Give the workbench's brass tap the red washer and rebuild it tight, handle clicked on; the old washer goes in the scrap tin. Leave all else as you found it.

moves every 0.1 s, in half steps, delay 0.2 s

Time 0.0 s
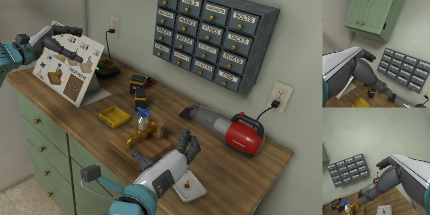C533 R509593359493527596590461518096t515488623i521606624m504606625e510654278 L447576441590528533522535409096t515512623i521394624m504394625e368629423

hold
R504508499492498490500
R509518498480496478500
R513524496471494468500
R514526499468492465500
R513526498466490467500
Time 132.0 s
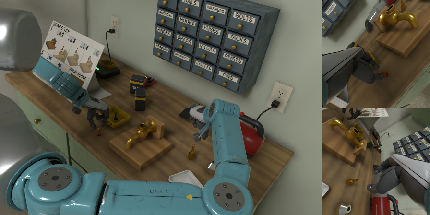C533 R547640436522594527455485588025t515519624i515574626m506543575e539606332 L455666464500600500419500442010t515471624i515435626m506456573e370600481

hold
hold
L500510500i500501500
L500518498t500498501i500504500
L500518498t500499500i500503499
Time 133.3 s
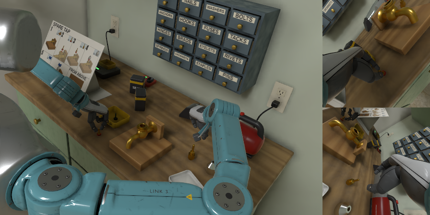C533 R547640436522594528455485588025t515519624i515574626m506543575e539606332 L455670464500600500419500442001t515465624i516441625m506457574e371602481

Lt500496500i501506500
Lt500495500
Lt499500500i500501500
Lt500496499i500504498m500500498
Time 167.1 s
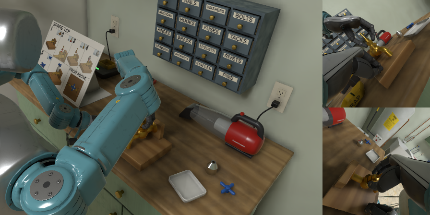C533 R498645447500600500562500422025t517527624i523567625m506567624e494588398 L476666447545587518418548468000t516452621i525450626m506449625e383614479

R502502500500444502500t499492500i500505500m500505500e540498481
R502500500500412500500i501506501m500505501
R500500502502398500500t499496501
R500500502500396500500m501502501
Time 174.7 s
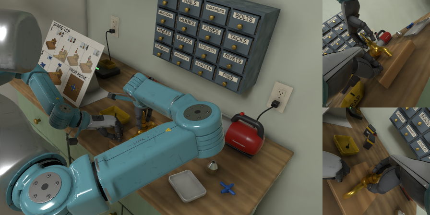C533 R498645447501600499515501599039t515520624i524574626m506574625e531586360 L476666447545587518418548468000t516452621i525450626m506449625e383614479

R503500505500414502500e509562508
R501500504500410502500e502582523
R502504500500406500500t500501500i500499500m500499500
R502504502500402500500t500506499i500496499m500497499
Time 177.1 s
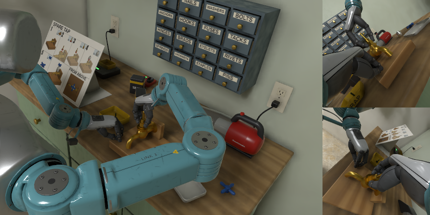C533 R498645448500600499448501585018t516530624i523564625m506564625e533596359 L476666447545587518418549468000t516452621i525450626m506449625e383614479

R502504502500588500500
R502504502500594502500e478462528
R502504502500602500500
R502504502500608500500e458472563
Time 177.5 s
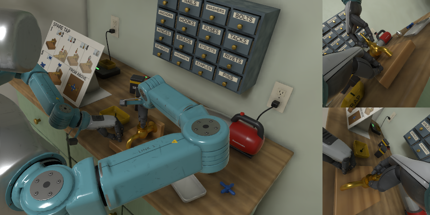C533 R498645448500600500510500600018t516530624i523564625m506564625e531587361 L476666447545587518418549468000t516452621i525450626m506449625e383614479

R502504502500612500500
R502504502498614500500e435490585
R502504502498614500500
R502504500498614500500e428508578
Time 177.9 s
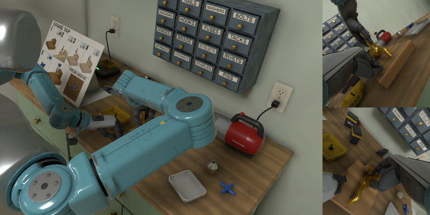C533 R498645448499600501577500564018t515530624i523564625m505564625e520583376 L476666447545587518418549468000t516452621i525450626m506449625e383614479

R500504500498614500500t501517495
R500504500498614500500e425512565
R502502502498614500500t506516495
R502504502498614500500
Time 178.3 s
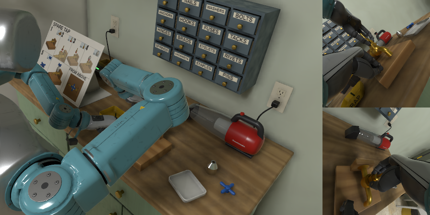C533 R498646448500600501599500486016t511531623i523563625m505562624e506585390 L476666447545587518418549468000t516452621i525450626m506449625e383614479

R502506500498614502500t511516495e426526547
R500502500498586502500t513515496e435504531
R500500502500542500500t516515496
hold
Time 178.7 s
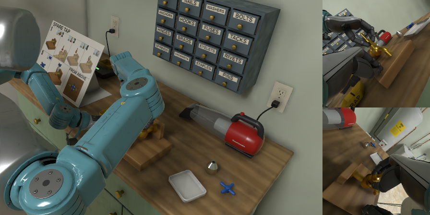C533 R498646448500600500559500419015t506532622i524562625m506563624e492589399 L476666447545587518419549468000t516451621i525450626m506449625e383614479

R502502502500504502500t518515496i498493498m500493497
hold
Rt516515496i498489497m500497499
Rt514514496i498489497 Li496509496
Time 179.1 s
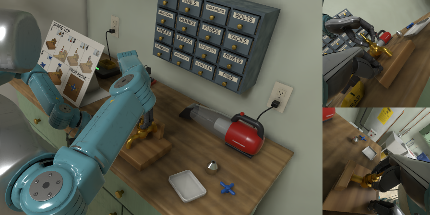C533 R497646447500600500551499414014t509533623i524565625m506560623e491589400 L476666447545587518418549468000t516451621i525450626m506448625e383614479

Rt507506499i499495499m500499500
Rt500499500i501500500m500500499
Rt500499500i500501500m500501500
Rt501498500i500502500m500502500
Rt502498500i500502500m500503500
Rt502497500i500503499m500504500
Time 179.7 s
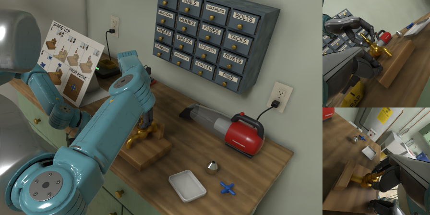C533 R498646447500600500550500414017t507531623i524566626m505561623e491589400 L476666447545587518418549468000t515451621i524449626m506449625e383614479

Rt505493501i500505500m501508501
Rt508492501i500503500m501509502
Rt509493502m502508502
Rt504497501m501503501
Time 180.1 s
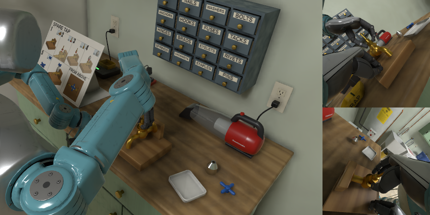C533 R499646448500600500550500413027t510526623i524570625m505567624e491589400 L476666447545587518418548468000t515451621i524449626m506449625e383614479

Rt501500500
Rt499502500
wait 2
R500466500500474500500
R500430500500450500500
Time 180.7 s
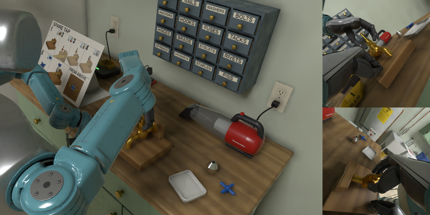C533 R498646448500600500550500414033t515523624i524571625m507571625e491589400 L476666447545587518418548468000t515451621i524449626m506449625e383614479

R500412500500438500500e526438468
R506418499500434500500t500497500i500503500m500502500e536446460
R532436492503426496500t500491500i500509500m500508500e554438441
R559460481505420493500t500491500i500509500m500509500e566430421
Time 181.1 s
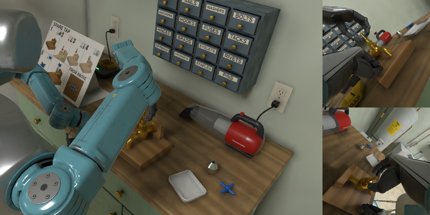C533 R499630448500600500581500442034t515523624i524571625m507572625e496577393 L476666447545587518418548469000t515451621i524449626m506449625e383614479

R574492473504416491500t500493500e581450405
R579516470504414489500
R579534472502414488500
R574544473501414486500
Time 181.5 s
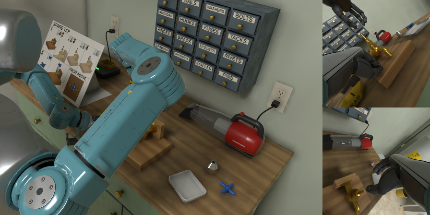C533 R513626443506600505600494499051t515514624i524580625m507580625e513567374 L476666447545587518418549469000t515451621i524449626m506449625e383614479

R572552473501414484500
R573552471499414484500
R575552471497416481500
R574550473498416479500
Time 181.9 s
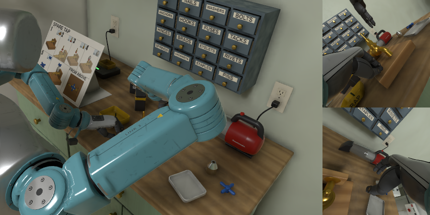C533 R529636437512599511579484559052t515514624i524580625m507581625e530575351 L476666447545587518418549468000t515451621i524449626m506449625e383614479

R572550475495418481500
R570548475494422480500e519554422
R561540479495436483500e509536451
R550530485497452485500e502514476
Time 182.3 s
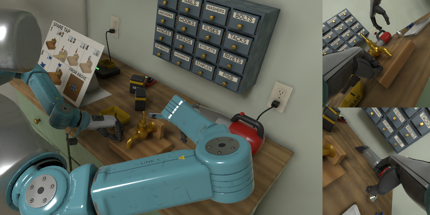C533 R544646431518597517529478593052t515514624i524580625m507581625e537587330 L476666447545587518418549468000t515451621i524449626m506449625e383614479

R539522489496460487500
R537524489496462487500e503512496
R539524489496462487500e507534493
R539526487495460485500e508556491
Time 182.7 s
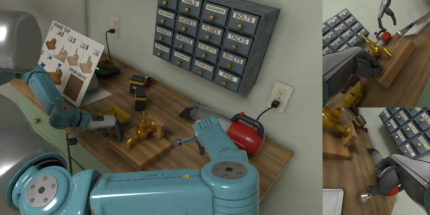C533 R552651428521596520499479598052t515514624i524580625m507581625e537589326 L476666447545587518418548468000t515451621i524449626m506449625e383614479

R539526487493458484500e507560495
R539526487493456484500e505556505
R528520491496466489500e503542507
R513510496499484494500
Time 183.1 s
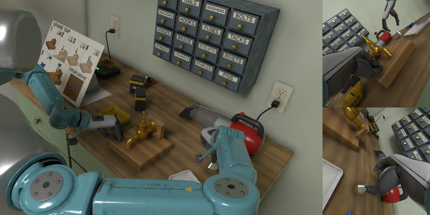C533 R561656425525594524465486593052t515514624i524580625m507581625e539601326 L476666447545587518418548468000t515451621i524449626m506449625e383614479

hold
hold
R502502502498500502500
R503510505490500510500
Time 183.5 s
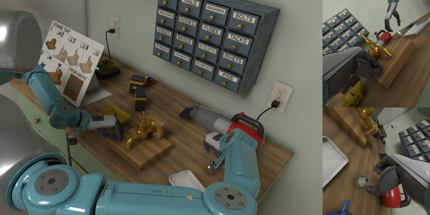C533 R563658425526593525458487590052t515514624i524580625m507581625e539603326 L476666447545587518418548468000t515451621i524449626m506449625e383614479

R505518507480500519500
R506522509477500522500
R506524509475500524500
R506528509475500524500
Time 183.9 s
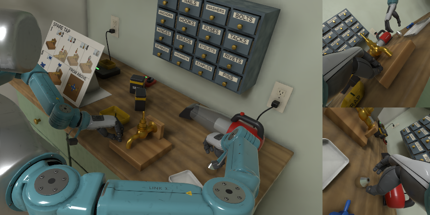C533 R563661425515598514459493591052t515514624i524580625m507581625e539604334 L476666447545587518418548468000t515451621i524449626m506449625e383614479

R506532511480500521500
R503544507487502514500
R502548502t500504500i500497500m500497500
R500536500i500499500m500499500
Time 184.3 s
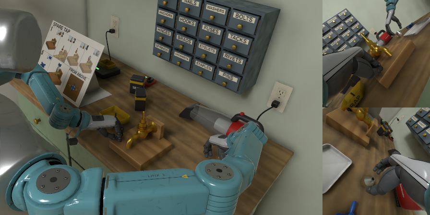C533 R564668426500600500460500592052t515514624i524580625m507581625e537608348 L476666447545587518418548468000t515451621i524449626m506449625e383614479

R502520500t501509499i500496500m500496500
Rt500501500i500499500m499500500
R502504502t500506499i500496499m500496499
R500502502t500497500i500499500m500499500
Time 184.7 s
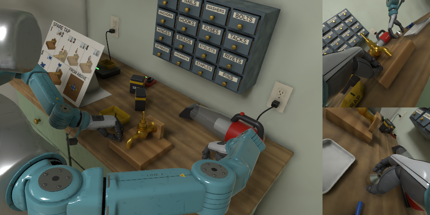C533 R564673426500600500460500592042t515520624i524577625m507578625e537611349 L476666447545587518418548468000t515451621i524449626m506449625e383614479

Rt500503500i500495500m500495500
Rt500503501
Rt500503500i500496500m500496500
Rt500504500i500495500m500495500
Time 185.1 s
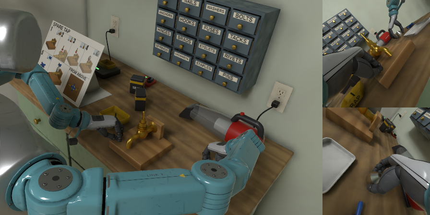C533 R564673426500600500460500592037t515521624i524573625m506574625e537611349 L476666447545587518418548468000t515451621i524449626m506449625e383614479

Rt500499500i499500500
Rt500503500i500499500m500499500
Rt501511498i499497499m500497499
Rt501518496i499493499m500495498
Rt501513497i499494499m500495498
Rt501513497i499493499m500493498
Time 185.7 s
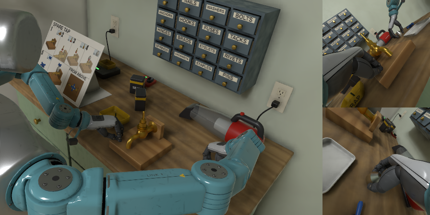C533 R564673426500600500460500592033t516523624i524571625m506572625e537611349 L476666447545587518418548468000t515451621i524449626m506449625e383614479

Rt501513497i500492498
hold
Rt501514497
R500494502t501515497
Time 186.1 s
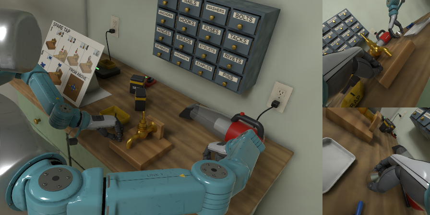C533 R564673426500600500460500592032t515524624i524571625m506572625e537611349 L476666447545587518418548468000t515451621i524449626m506449625e383614479

R500482502e502486500
R502468500m500493498e502476498
R502456500t501516496i498492499
R500458500m499492498
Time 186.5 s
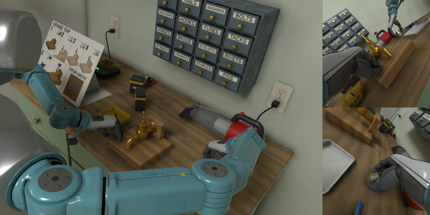C533 R564669426500600500460500592032t515524624i524571625m507571625e537608348 L476666447545587518418548468000t515451621i524449626m506449625e383614479

R500478502t502517496
hold
Ri499491498
Rt502518495
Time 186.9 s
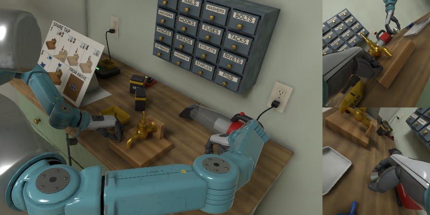C533 R564664426500600500460500592032t515524624i524571626m506571625e537606347 L476666447545587518418548468000t515451621i524449626m506449625e383614479

R495484503500486500500i499490497m500491497
R484452507500460500500t501518495
R463436513500446500500
R439440521500448500500
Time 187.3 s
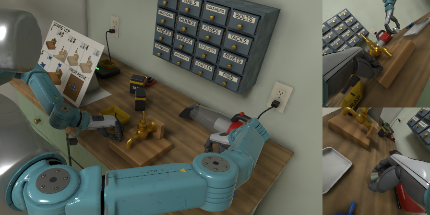C533 R561657427500600500444500583032t515524624i524571625m506571625e537605351 L476666447545587518418548468000t515451621i524449626m506449625e383614479

R424448526498452500500
R420448528498454500500e485470538
R417450529500454502500e480470539
R420450528500454502500
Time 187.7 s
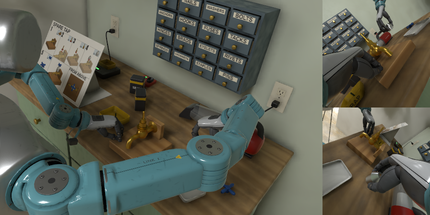C533 R545646432501600500419500558032t515524624i524570625m506571625e534599359 L476666447545587518418548468000t515451621i524449626m506449625e383614479

R420450528498454502500
R421450528498454500500
R420450528500454500500
R420452528500454500500
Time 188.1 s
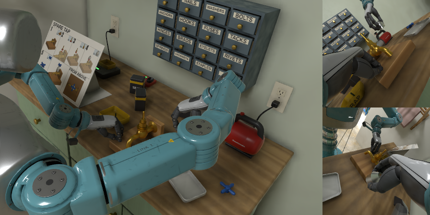C533 R530636437500600500405500532032t515524624i524570625m506571625e528594369 L476666447545587518418548468000t515451621i524449626m506449625e383614479

R420454528500454502500
R417460529500454502500e437474563
R413476530500454500500
R409494532500454500500
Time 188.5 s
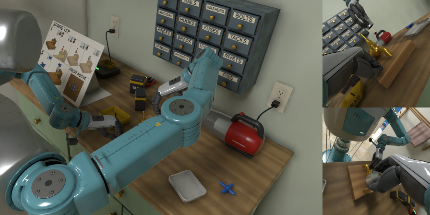C533 R511626444500600500400500494032t515524624i524570625m506571625e517590382 L476666447545588518418548468000t515451621i524449626m506449625e383614479

R428508525498464500500
R465508512
R493502503500496500500
hold
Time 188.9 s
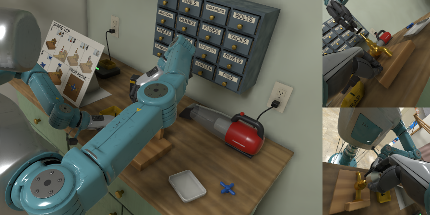C533 R498626448501600499404500473032t515524624i524570625m506571625e506589392 L476666447545587518418549469000t515451621i524449626m506449625e383614479

hold
R502504502
R502510502
R502518502
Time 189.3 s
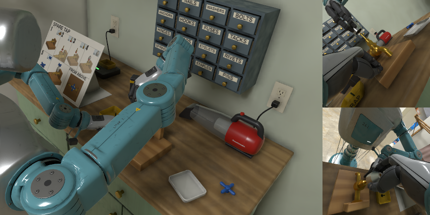C533 R499627448500600500404500473032t515524624i524570625m506571625e506589392 L476666447545587518418548468000t515451621i524449626m506449625e383614479

R502528502
R502544500
R502556500
R500560502
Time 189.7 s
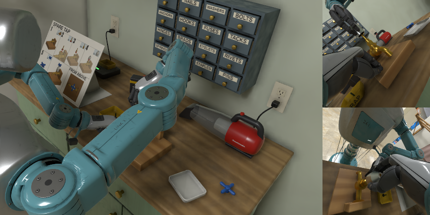C533 R499633448500600500404500473032t515524624i524570625m506571625e508593391 L476666447545587518418548468000t515451621i524449626m506449625e383614479

R500558502
R500542500e509514496
R502522500
hold
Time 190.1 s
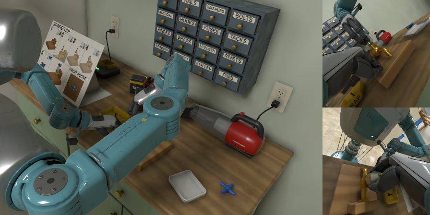C533 R499644448500600500404500473032t515524624i524570625m506571625e510598390 L476666447545587518418548468000t515451621i524449626m506449625e383614479

R502502502
hold
hold
R502504502500544500500
R502504500500590500500e590488411
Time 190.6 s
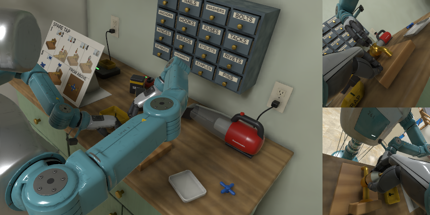C533 R499645448501600500403500476032t515524624i524570625m506571625e510598390 L476666447545587518418549468000t515451621i524449626m506449625e383614479

R502502498500610500500
R502502500500612500500
R502502500502610502500e550458410
R502502500502606502500
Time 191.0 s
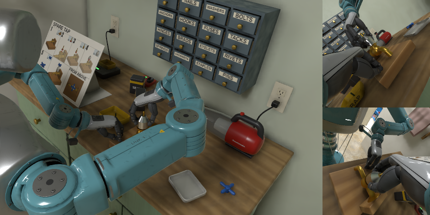C533 R499645447501600499410502543032t515524624i524571625m506571625e527594371 L476666447545587518418549469000t515451621i524449626m506449625e383614479

R502502500502594502500
R502502500502582500500e487420471
R500502500500576500500e460398495
R500502500500570500500
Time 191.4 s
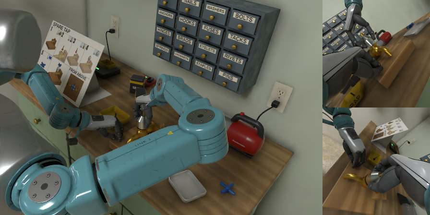C533 R498645447500600500464500593032t515524624i524571625m506571625e529580360 L476666447545587518418548468000t515451621i524449626m506449625e383614479

R502502500500566500500
R502502500500566502500e441434521
R500502500498572500500e468474520
R500502500498582500500e493510525
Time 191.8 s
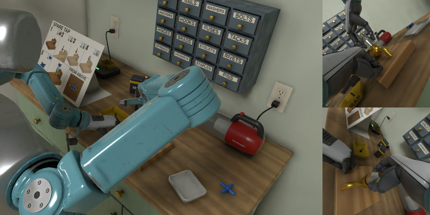C533 R498645447500600500506500600032t515524624i524571625m506571625e517561363 L476666447545587518418549469000t515451621i524449626m506449625e383614479

R502502500500592500500e495526538
R502502500500602500500
R502502502500608500500e465526567
R500502502500610500500e476554573
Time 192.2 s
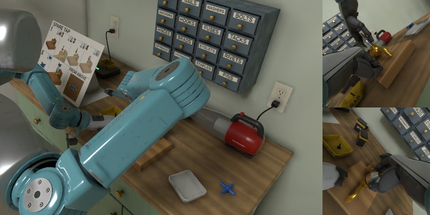C533 R498645447499600500565500576032t516524624i524571625m506571625e513564371 L476666447545587518418548468000t515451621i524449626m506449625e383614479

R502502502500610500500e472560572
R502502500498610500500
R500502502498610500500
R500500502498610500500e454560559
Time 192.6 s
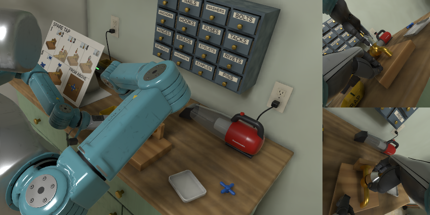C533 R498645448499600500600501495032t515524624i524570625m506571625e506574385 L476666447545587518418548468000t515451621i524449626m506449625e383614479

R500500502500608498500e466584553 Le502504498
R502502500498608500500e455566544
R502504500498598500500t501513497i498493499m501494498e438532539
R502502500500560498500t500504500i500498500m500498500
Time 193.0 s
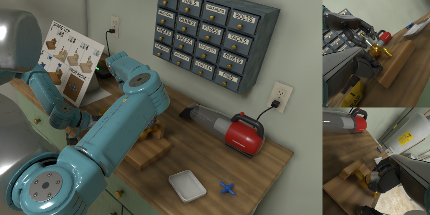C533 R498645448499600499566500425032t515524624i524570625m506571625e496587397 L476666447545588518418548468000t515451621i524449626m506449625e383614479

Rt500499500i500501500m500501500
R502502500500502500500t500499500i500501500m499502500
Rt500499500i500502500m500503500
Rt500499500i500503500m500503500
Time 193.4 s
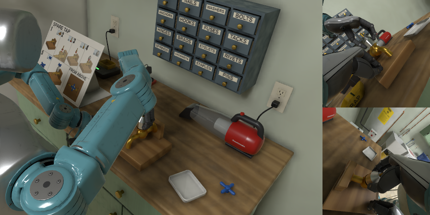C533 R498645448500600500552500414036t515521624i524572625m506572625e491589399 L476666447545587518418548468000t515451621i524449626m506449625e383614479

R502500502t500497500i500504500m500503500
Ri500503500
Rt500497500i500501500
hold
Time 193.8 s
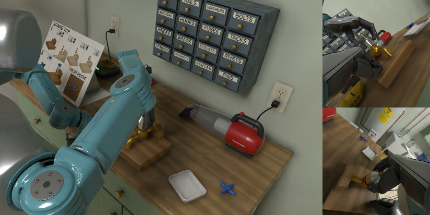C533 R498645448500600500552500415041t515519624i524575625m506575625e491589400 L476666447545587518418548468000t515451621i524449626m506449625e383614479

R500502500500490500500t500497500i500502500m501503500
R500502500500452500500t500495500i500504500m501505500e534488484
R502502500500412502500e566492466
R502498502500394500500
R502498502502390500500i500502500e558458452
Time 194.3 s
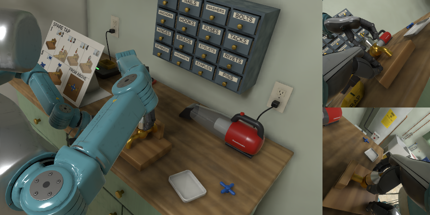C533 R498645448500600499571500429048t515515624i524578625m506579625e498588396 L476666447545587518418549469000t515451621i524449626m506449625e383614479

R500500502500390500500
R500502500500392502500
R500500500500392502500
R500500500500390502500
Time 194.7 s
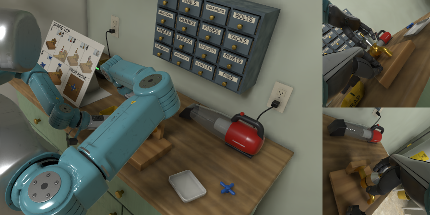C533 R498645448501600500600500502052t515513624i524580625m507580625e511581385 L476666447545587518418549469000t515451621i524449626m506449625e383614479

R500500500500390502500
R502502500500392502500e562514422
R502502500500392500500
R502502500500394502500
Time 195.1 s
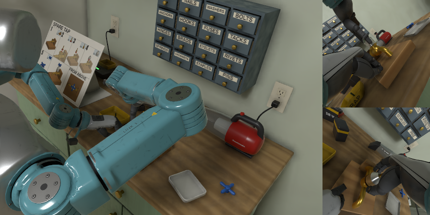C533 R498645448500600499560500580052t515513624i524580625m507580625e525582369 L476666447545587518418548468000t515451621i524449626m506449625e383614479

R502502500500402502500
R504502503502412502500e522528470
R502502502500416502500
R502500502500416502500e509554504
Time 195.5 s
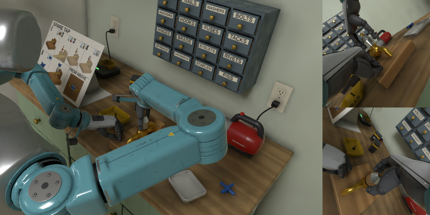C533 R498645448501600500499500600052t515513624i524580625m507580625e532587359 L476666447545587518418548468000t515451621i524449626m506449625e383614479

R502500502500414502500e505584519
R502504500500406500500e490590543
R502506500500396500500
R502502502500390500500
